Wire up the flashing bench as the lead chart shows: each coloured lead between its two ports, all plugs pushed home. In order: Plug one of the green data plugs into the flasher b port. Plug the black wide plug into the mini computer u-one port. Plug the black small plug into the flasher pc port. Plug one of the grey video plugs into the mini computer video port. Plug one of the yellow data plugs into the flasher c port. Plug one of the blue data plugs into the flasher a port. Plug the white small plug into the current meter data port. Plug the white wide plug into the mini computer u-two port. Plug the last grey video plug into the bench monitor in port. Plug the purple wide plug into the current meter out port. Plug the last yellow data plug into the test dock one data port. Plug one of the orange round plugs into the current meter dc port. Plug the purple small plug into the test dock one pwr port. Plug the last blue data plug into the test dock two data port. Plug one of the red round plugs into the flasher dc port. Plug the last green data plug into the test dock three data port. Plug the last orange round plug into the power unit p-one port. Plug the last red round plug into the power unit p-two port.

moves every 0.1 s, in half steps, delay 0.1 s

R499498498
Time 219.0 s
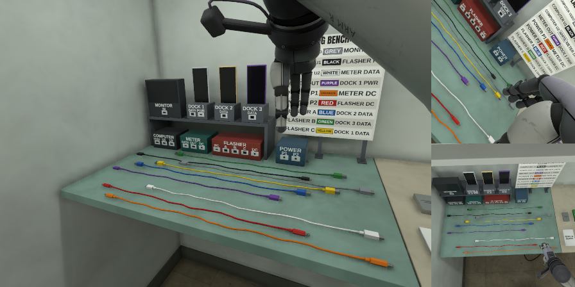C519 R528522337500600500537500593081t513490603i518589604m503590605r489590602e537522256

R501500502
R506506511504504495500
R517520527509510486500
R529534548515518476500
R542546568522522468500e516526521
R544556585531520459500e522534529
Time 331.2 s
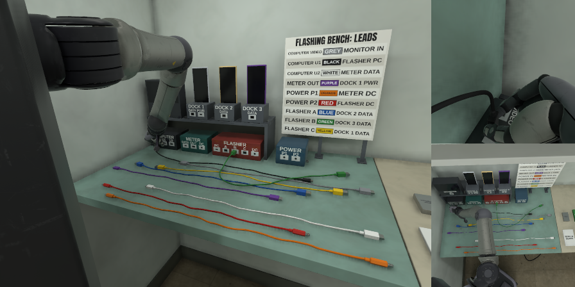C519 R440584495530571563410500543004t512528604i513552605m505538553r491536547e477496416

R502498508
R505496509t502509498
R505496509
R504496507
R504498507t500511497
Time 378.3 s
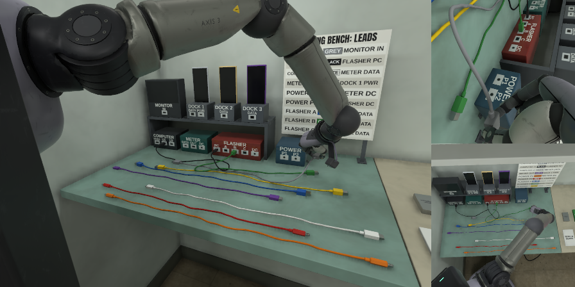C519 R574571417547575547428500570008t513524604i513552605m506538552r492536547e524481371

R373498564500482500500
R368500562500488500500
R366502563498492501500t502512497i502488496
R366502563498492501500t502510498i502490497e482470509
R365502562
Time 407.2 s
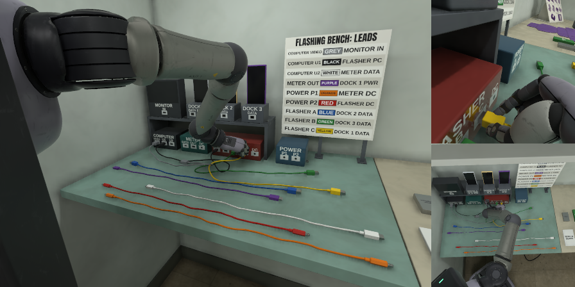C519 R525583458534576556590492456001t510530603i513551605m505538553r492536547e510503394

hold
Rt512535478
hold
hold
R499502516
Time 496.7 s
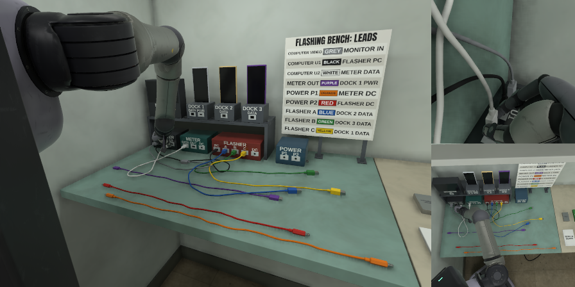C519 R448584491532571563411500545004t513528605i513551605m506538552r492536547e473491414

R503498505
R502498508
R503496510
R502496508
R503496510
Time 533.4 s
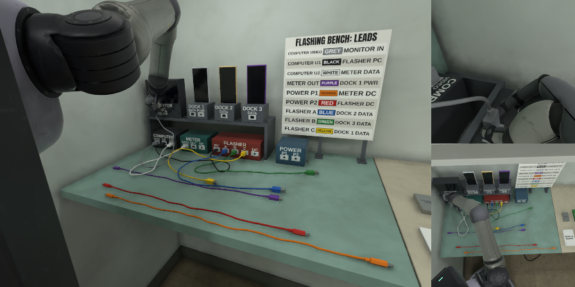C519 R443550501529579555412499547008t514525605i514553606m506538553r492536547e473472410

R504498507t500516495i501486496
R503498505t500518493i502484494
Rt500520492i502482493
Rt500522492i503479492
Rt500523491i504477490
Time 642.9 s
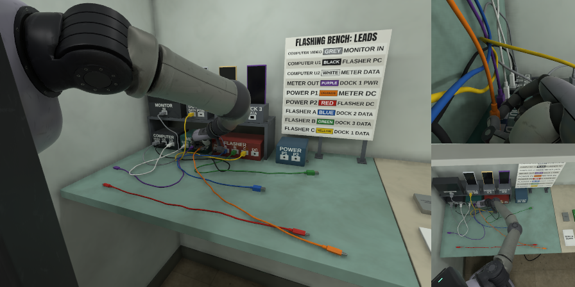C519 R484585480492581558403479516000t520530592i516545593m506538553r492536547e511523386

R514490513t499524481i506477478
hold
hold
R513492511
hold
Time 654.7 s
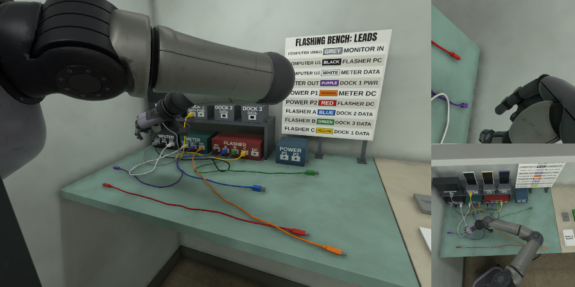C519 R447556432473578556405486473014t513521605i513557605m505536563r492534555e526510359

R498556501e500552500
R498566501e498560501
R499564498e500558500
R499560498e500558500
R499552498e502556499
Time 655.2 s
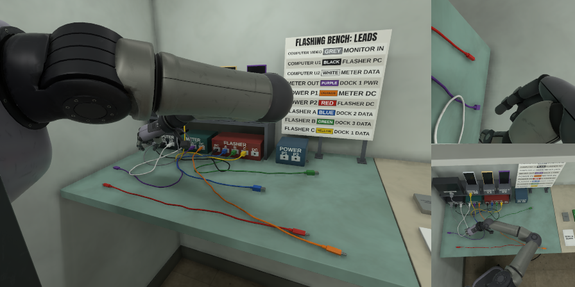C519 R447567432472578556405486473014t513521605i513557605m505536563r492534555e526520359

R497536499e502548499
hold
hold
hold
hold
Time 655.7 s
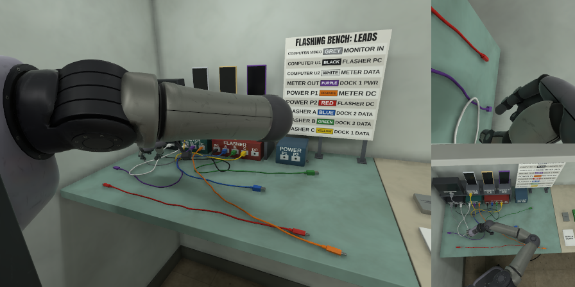C519 R447574432473578556405486473014t513521605i513557605m505536563r492534555e526528359

R487488505502492499500
R473474509504484498500
R457460518505474497500
R447454523507466496500
R438458528507460496500
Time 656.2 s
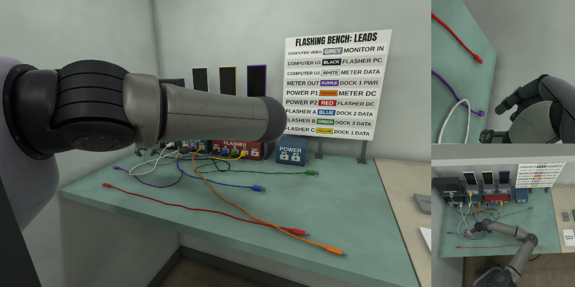C519 R443570434468577555408488464014t513521605i513557605m505536563r492534555e524529362

R433464531507458496500
R432476533507456496500
R432486533509456495500
R432496533510456497500e419524569
R432504533510456497500
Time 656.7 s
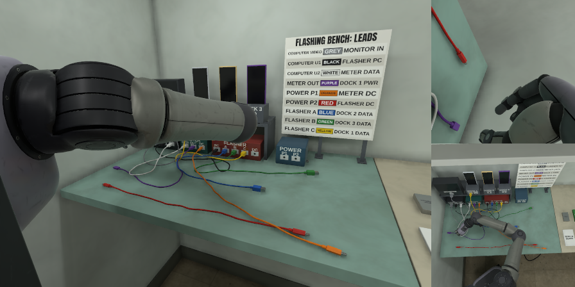C519 R429564440455575548422493438014t512521605i513557605m505536563r492534555e513533376

R433514535511456499500
R435526539511456499500
R437542540509456500500
R443554539509460500500
R455560530507470501500
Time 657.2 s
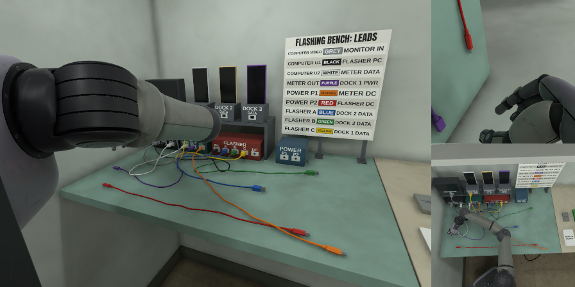C519 R416569447442573536445498417014t512521605i513558605m505536563r492534555e494537389

R469558518504480500500
R484538508
R492520502502496499500
R497506499
hold
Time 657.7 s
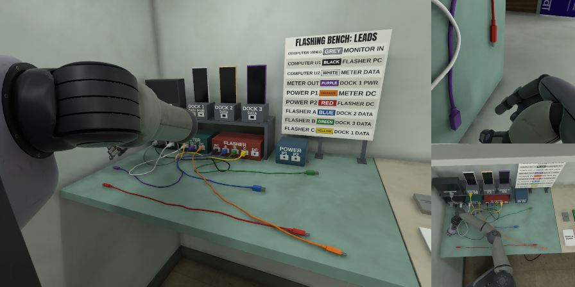C519 R411578450438572531455499411014t512521605i513558605m505536563r492534555e479538394

hold
hold
R496514505500506500500t500501500i500499500
R492530511500510500500t500502500
R489548513500512500500t500501500
R490554512502512499500
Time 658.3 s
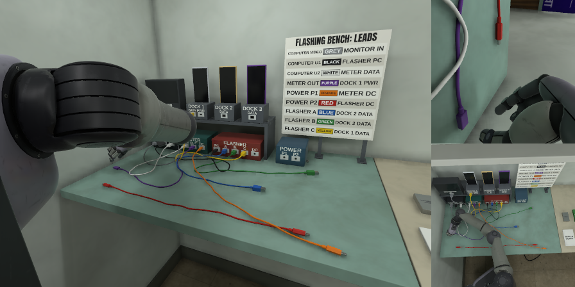C519 R410581452439572533453500412012t513522605i513557605m505536563r492534555e479538394

R492550506
R496540502
R498524501500502500500
Re491512496
hold
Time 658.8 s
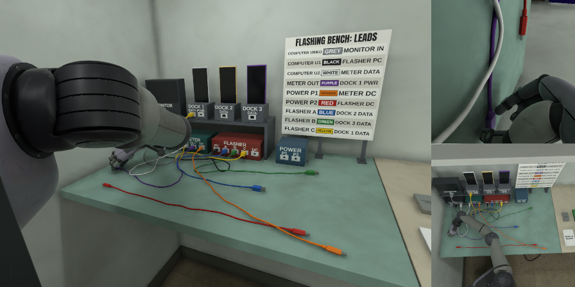C519 R409589453440572536449500414012t513522605i513557605m505536563r492534555e475541393

hold
hold
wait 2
Rt501505500i500495500
hold
Ri500494500
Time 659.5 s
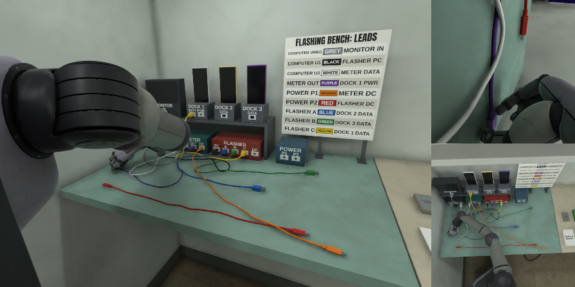C519 R409590453440572536449500414012t512522605i513556605m505536563r492534555e474543393

Rt501505500i501494500
Rt501505500i501494500
Rt500505500i501493500
Rt500501499i501495499
Rt501506498i502491497m500500499r500500499
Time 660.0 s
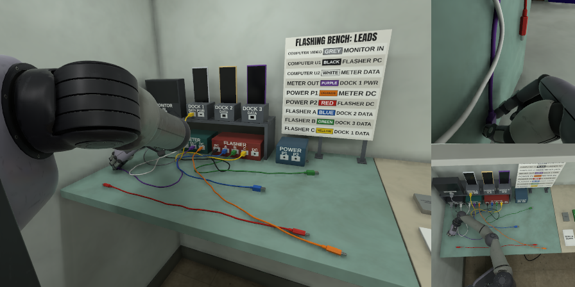C519 R409589453440572536449500414003t512528605i513551607m505536563r492534555e475543393

Rt501512496i502486495m500500497r500500497
Rt502515495i503484494
R500498500m500500497
R500494500t502515495i503484494m500500497r500500498
R500488500r500500498
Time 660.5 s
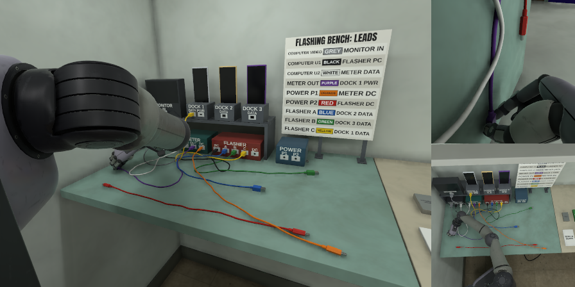C519 R409589453440572536449500414001t513529604i513549606m505537560r492534553e474543393

R499480498m500500497r500500498
R499472498t501511497i501488496r500500498
R499470498t501507498i500492497m500500497r500500498
R497472499r500501498
R497476499m500501498
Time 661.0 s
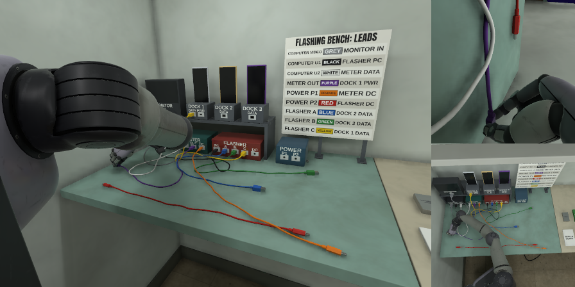C519 R410586453440572536449500414002t513529605i513549606m505537556r492534550e476541393

R497482499
R499488498
hold
hold
hold
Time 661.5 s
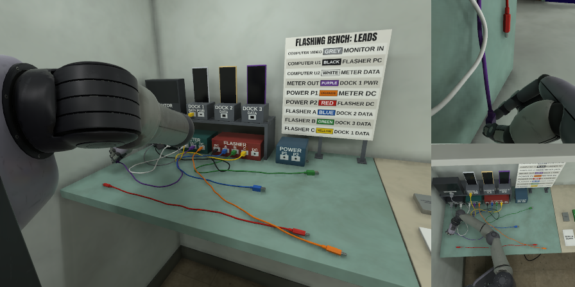C519 R410583453440572536449500414003t513528605i513549606m505538554r492535549e477540393

R499494476500508500500
R497488452500518500500
R499480420500530500500
R501472398500538500500t501509497m500500501r500501500e626508439
R506466386500544500500t501510497i502490497m500499500e625494432
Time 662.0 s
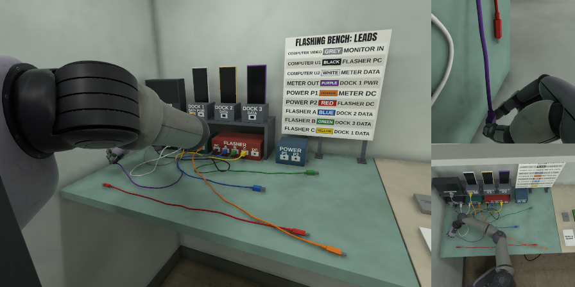C519 R410581447445572542440500420003t513528605i513549606m505538554r492535549e487542390

R511460388500546500500t501512496i502488496m500500499r500501499e614480434
R520454399500548500500t501513496i502487495e603464437
R532450414499548503500t502511497i502488496e588454443
R544444434499548503500t501513496i502487495e580450442
R556440448499548503500t502514495i503486495m500500499e572450440
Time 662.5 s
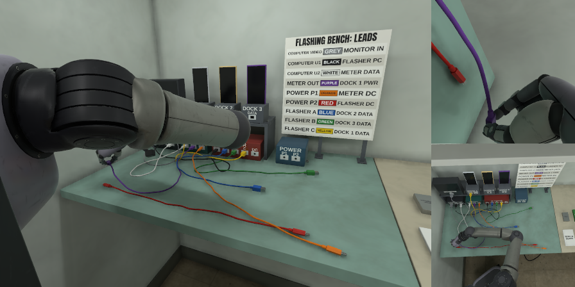C519 R415573428462572558417501444002t513529605i513549606m505538553r492536548e509537378

R564438462499548503500t502516494i503485494r500500499
R568438467498548501500
R571438472500548500500t502515495i501484494
R572438474500550500500
R573438480500550500500
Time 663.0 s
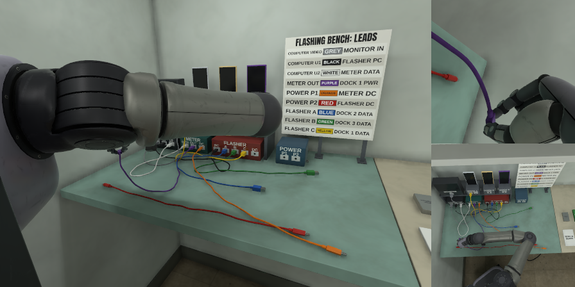C519 R429561421483572567403500475002t513529604i514549606m505538552r492536547e523527365

R576440490500550500500
R580442515498548501500
R586446543500546500500
R585454573500540500500t502511497i502489496
R581462595500534500500t501507498i501492498
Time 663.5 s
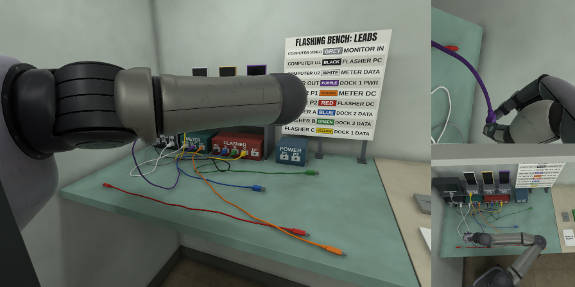C519 R446549423505572569400500508002t513529604i513549606m505538552r492536547e530518354

R577470609500528500500m500500501r500500501
R574472615500524500500t501509497
R575474617500524500500t501510497i502489496e482516539
R574474615500522500500t501511496i502488495
R574476615502524499500t501512496i502486495
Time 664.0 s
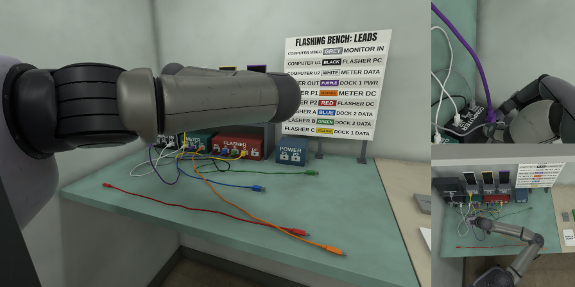C519 R462543445518572567404500527002t513529605i513550606m505538553r492536548e528518357

R572478616502522499500t502514495i503485494r500500499
R568486613502522499500t502516494i503485494m500500499
R565500606499518498500
R551516589501514497500t502515495
R537526566i501484494e473522534
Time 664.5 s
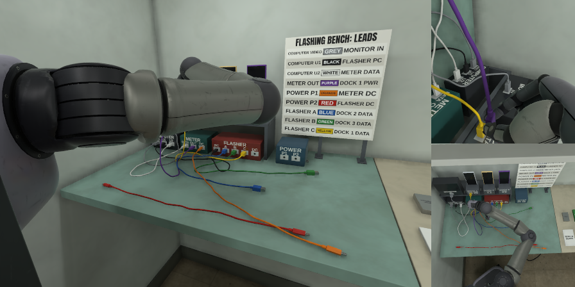C519 R477541467528572563408500540002t513529604i515549606m505538553r492536547e522521368

R520524539502504499500e483518520
hold
R503504505t501511497i502489496
Rt500507498i501492498
Rm500500501r500500501
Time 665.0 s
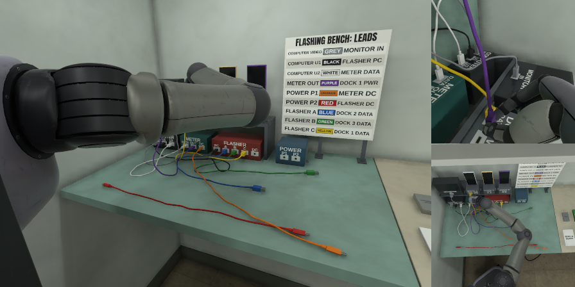C519 R481544474530572563410500543002t514529605i513549606m505538552r492536547e519524372

Rm500500502
Rr500500502
hold
R496496497
hold
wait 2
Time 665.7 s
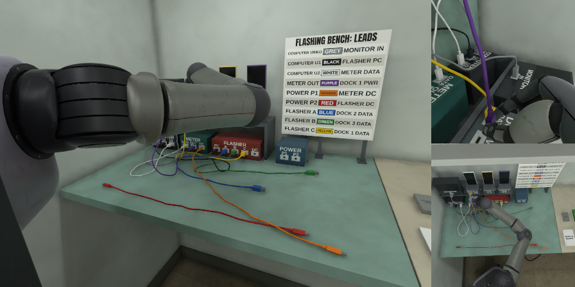C519 R481544474530572563410500543003t513529605i513550606m505538554r492536549e519524372

R504514507495494503500
R509530518491488505500
R516532530489488506500
R517524536
R512510528496496502500
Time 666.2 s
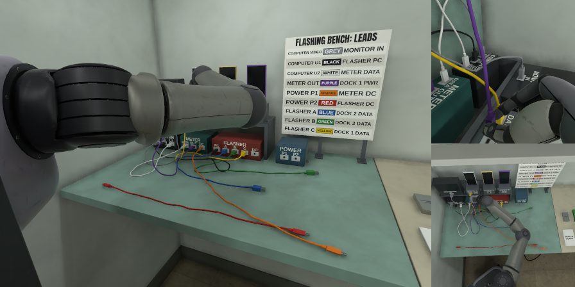C519 R482548477525575561408500538003t513529605i513550606m505538554r492536549e517524374

hold
R502498504
hold
hold
hold
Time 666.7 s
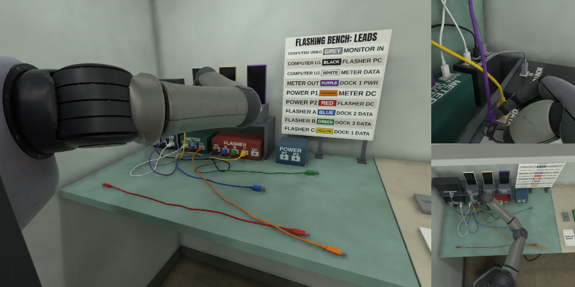C519 R484549480524576560407500537003t513529605i513550606m505538554r492536549e515525377

R499498503
R501498506
R502498508
R505498509
R504498507
R504498507
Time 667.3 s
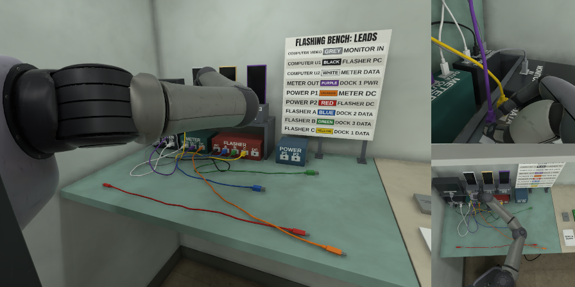C519 R484549482524576560407500537003t513529605i513550606m505538554r492536549e514525378

R504500507t499508498i502490497
R504500507t499509497i502489496r500500499
Rt498511496i502487495m500500499
R503500505500500500500t499512496i502486495
Rt499514495i502486494
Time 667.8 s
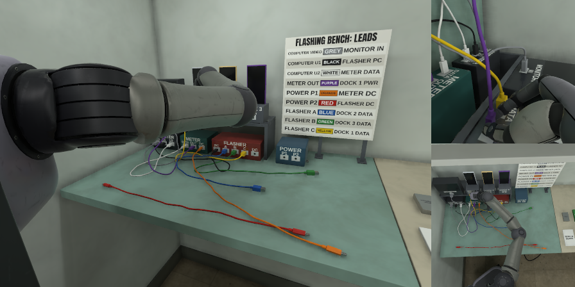C519 R485549482524576560407500537002t514529604i513549606m505538554r492536548e513525378

Rt499515495i503484494m500500499r500500499
hold
hold
R503504505t500523491i503477489
R504504507t502530486i505471484
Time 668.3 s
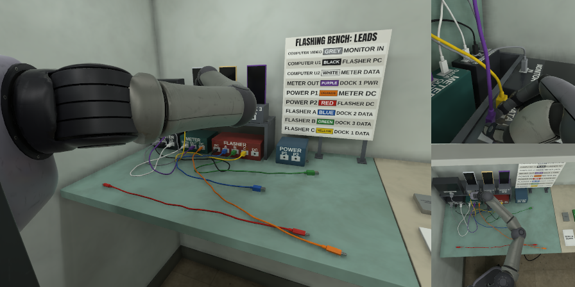C519 R485549483523576560407500537002t514529604i514549606m505538553r492536547e513525379

R505506509t502530485i505470483
R507504510
R508504511
R509504513
R508506511
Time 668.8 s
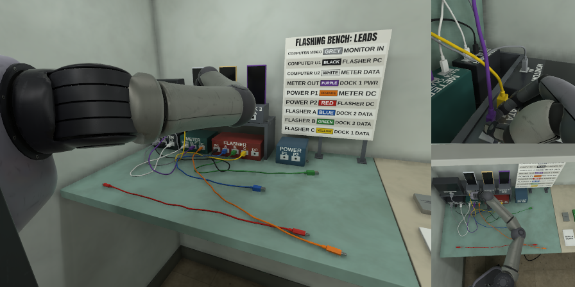C519 R485549483523576560407500536000t514530604i513549606m505538553r492536547e512525379

hold
hold
R510506511t501532482i507465478
R511506512t503537477i509461472
R514506513t503538476i509460471
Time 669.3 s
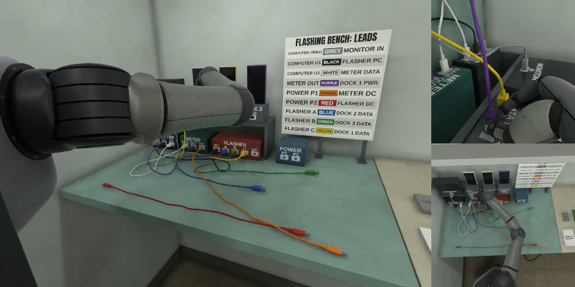C519 R485550483523576560407500536000t515530604i513549606m505538553r492536547e512525379

Ri509460470
Ri509459469
Rt502535478i510457468
hold
R507504510
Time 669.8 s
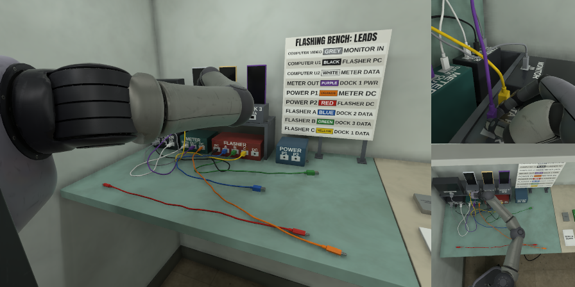C519 R486550484523576560407500536000t515533603i513552606m505538553r492536547e512525380

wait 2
Rt501534479
R505504506t500528484i508461476
R504504503t498524488i507465480
R501502497t498521490i506468483
R496500493t497519491i505470485
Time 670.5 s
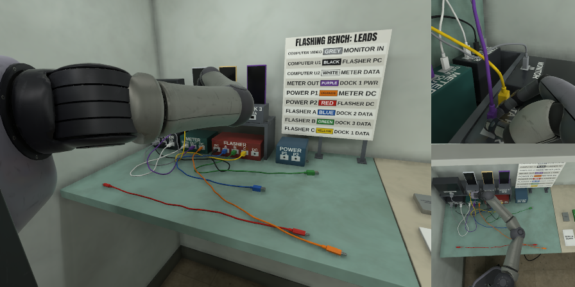C519 R486550484523576560407500536000t515533603i513551606m505538553r492536547e512525380

R496500493t498518492i505472487
Rt499518493i504474488
Rt500518493i504475489
Ri504476489
R500498496t501518493i504477489
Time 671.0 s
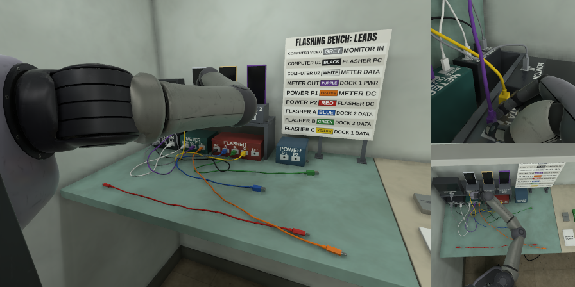C519 R486550483523576560407499537001t511530604i514549606m505538553r492536547e513525378

hold
Rt501513495i503483493
Rt500505499i501494499
Rt500499500i500501500
Rt500498500i500502500
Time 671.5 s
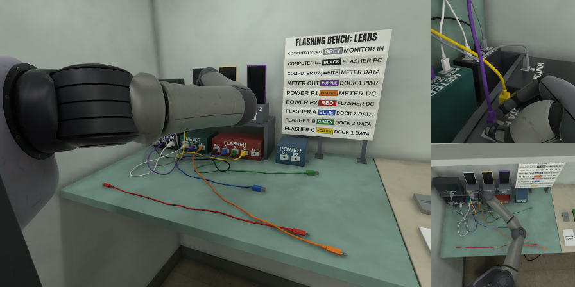C519 R486550483524576560407500537002t511530604i514550606m505538553r492536547e513525378

Rt500496500i500502499
Rt500495500i500503499
Rt501495500i500505499m500499504r500499504
Ri499504499r500498505
Rt501498500i499502500m500499507r500498506
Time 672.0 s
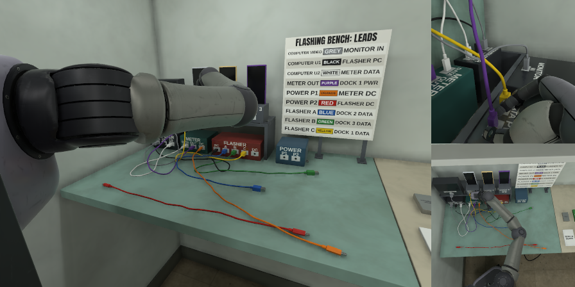C519 R486550483524576560407500537009t511525604i513555606m505537553r492536547e513525378

Rm500500505r500499505
Ri500499500m500500504
Rr500500502
Rm500500502r500500501
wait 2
R493478486
